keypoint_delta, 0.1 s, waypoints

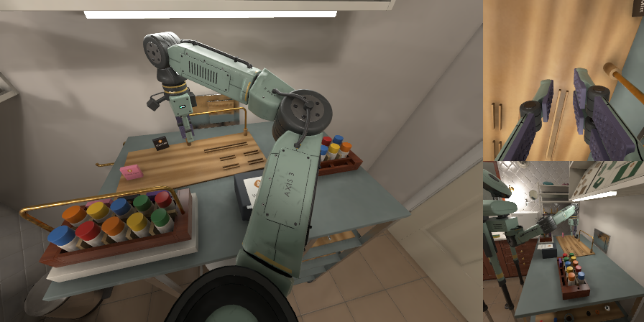R -185 317 471, 0 100 1, -47 -1 88, 22. Base. Head -8 43. Camera 420, 0 68 73, 100 0 0

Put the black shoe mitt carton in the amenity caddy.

R447503515498501502500499503 B500500500
